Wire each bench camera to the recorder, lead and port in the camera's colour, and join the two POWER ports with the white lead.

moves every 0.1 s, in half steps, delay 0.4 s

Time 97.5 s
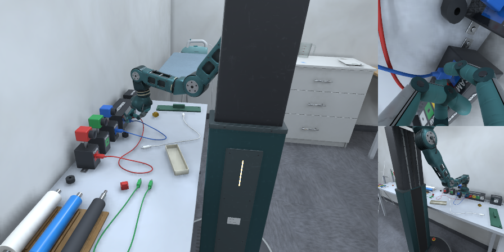C526 R434633538448585513418447520024t500529606i512507651m485509653e509576509

R485496502499498489500
R483496504499498489500
hold
R486504501502500513500
R487508502503500524500
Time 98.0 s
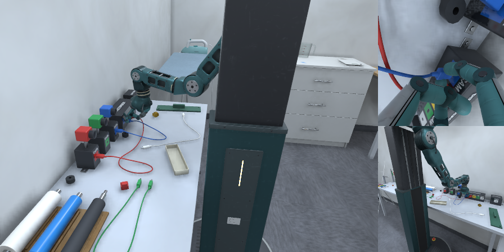C526 R433633538449585513417447520024t500529606i512507651m484509653e509576509

R490506502502500518500
R489500501500500506500
R486498501499500489500
R485494502499500483500
R487498502501498496500
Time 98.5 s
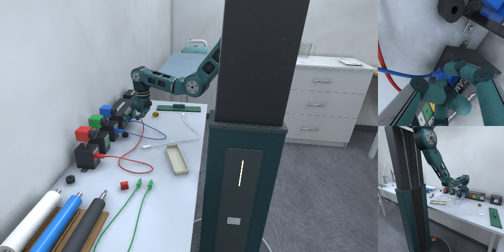C526 R432633538444582514420443519024t500529606i512507651m484509653e511577508

R490504502502498513500
R492504500501500511500
R490500502499500501500
hold
hold
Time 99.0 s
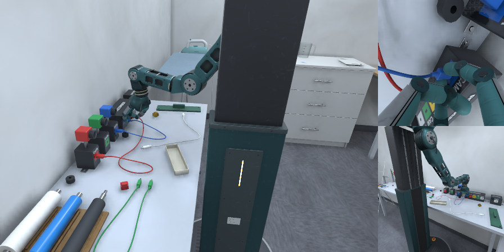C526 R432633539449585514417447519024t500529606i512507651m484509653e507574509

hold
hold
R493500502
R496502502
R500502500
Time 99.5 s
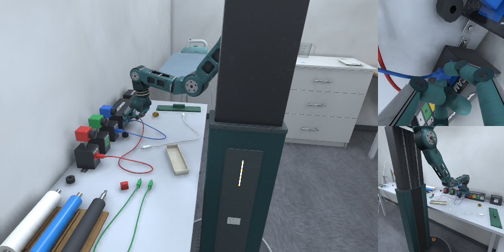C526 R432633539447584513418446520024t500529606i512507651m484509653e509575509

R506500500
R506502500
R506502500
hold
hold
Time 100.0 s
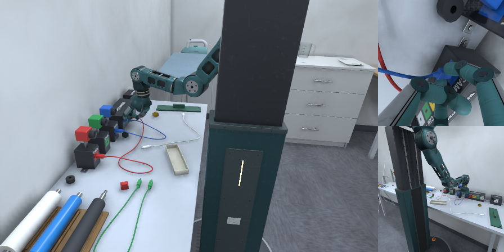C526 R432633539447583513419445519024t500529606i512507651m484509653e510576509

Ri500500498m499501500
Ri510506499m496502500
Ri510506498m495503500
Ri510506497
Ri504502501m499500500
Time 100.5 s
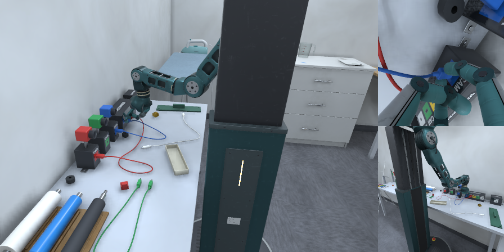C526 R433633539446583513419445519024t500529606i512507651m484509653e510576509

Ri499499503m501499500
Ri496498503
Ri496498502
hold
hold
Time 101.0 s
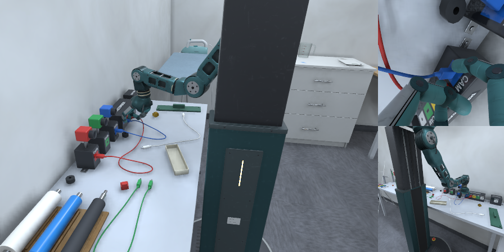C526 R433633538447584513419445519036t500529606i523513651m480511653e510576509

hold
R520482499
R541464496501500501500
R559456494505500510500
R569458486510496519500
R572462465513484522500
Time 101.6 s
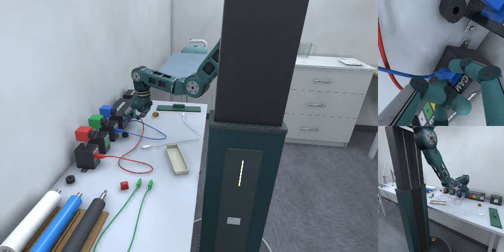C526 R433633538447584513419445519032t500529606i519511653m481511653e511577508

R567468439512470519500
R550482416512454511500
R534494402510444504500
R525504397510440498500
R522510397507444495500
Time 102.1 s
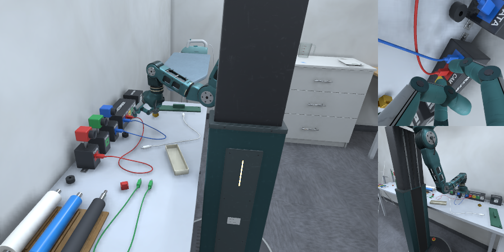C526 R449622533436576515425435510032t500529606i519511653m481511653e532587500

R521524404502454491500
R519536415498466487500
R513544437498480485500
R508540458496492486500
R503526481497498492500
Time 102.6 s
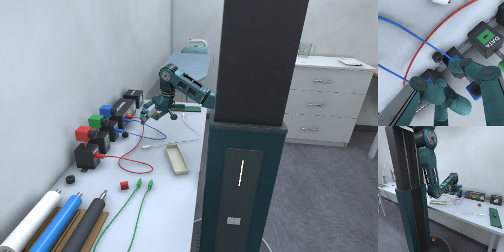C526 R457622508434575489430435470032t500529606i519511653m481511653e543589493

hold
hold
R500498500
hold
hold
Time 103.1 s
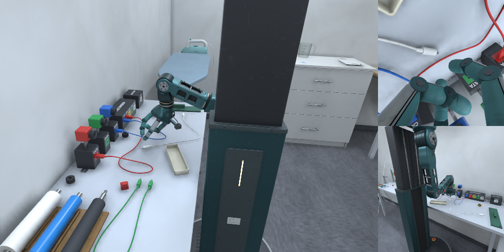C526 R460631496444581480428441463032t500529606i519511653m481511653e543589492

R503516503500496492500
R503532505499494486500
R503542505499494483500
R504544504499494483500
R503536503499496489500
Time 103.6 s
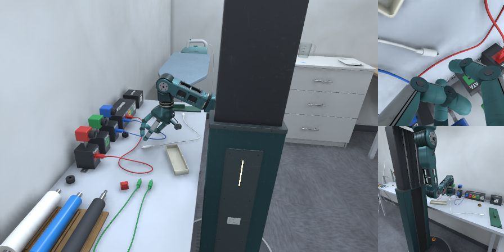C526 R460631496446581479428442462032t500529606i519511653m481511653e542589492

R501526501
R500516500
R500510500
R500506500
hold
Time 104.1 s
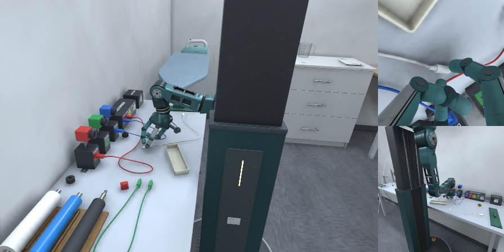C526 R461641496456587476423450459032t500529606i519511653m481511653e538589493

Rm500500499
hold
hold
R500498500
hold
R500498500
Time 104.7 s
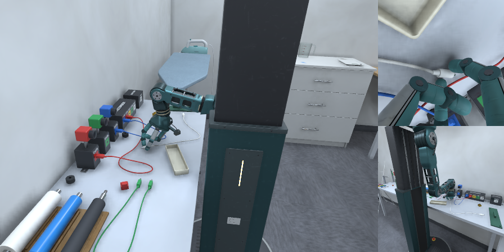C526 R461642496456587477423450460032t500529606i519511653m481511652e538589493

hold
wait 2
R500502500
R500504500
hold
hold
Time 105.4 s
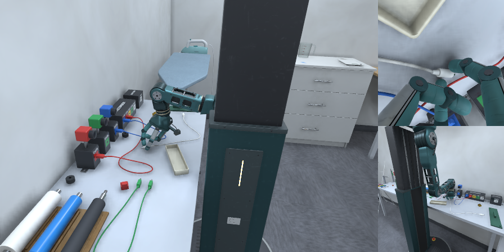C526 R461642496456587477423450460032t500529606i519511653m481511652e538589493

hold
R500498500
hold
hold
hold
R500502500
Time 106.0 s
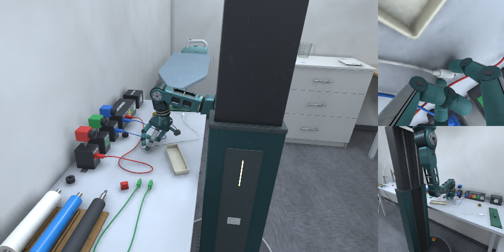C526 R461642496456587477423450460032t500529606i519511652m481511652e538589493

R500504500
hold
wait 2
Ri491495500m507496500
Ri489493500
hold
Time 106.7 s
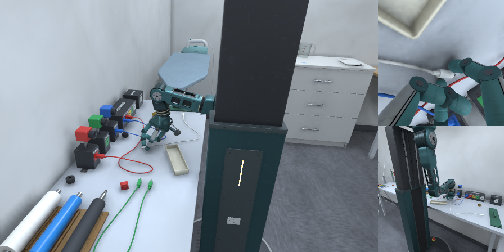C526 R461643496456586477424450460032t500529606i519511652m481511652e538589493

R500506503
hold
hold
hold
hold
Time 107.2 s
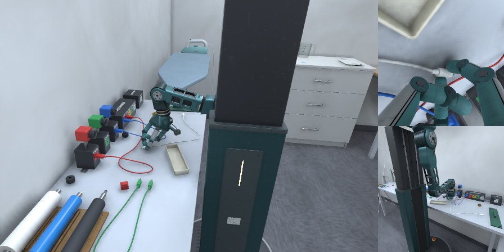C526 R461642496455586476424449460025t500529606i515509655m487507652e538588493

hold
hold
Ri501501496m495503500
Ri508505498
Ri510506498
Ri510506498m497502501
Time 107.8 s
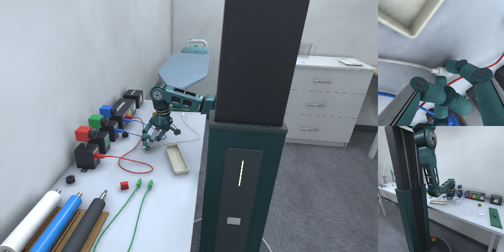C526 R461642496455586476424449460024t500529606i515508655m488507652e538589493

Ri501501499m495503502
Ri496497500m493504503
Ri494496501m492505504
Ri495497501m492504504
Rm495503504
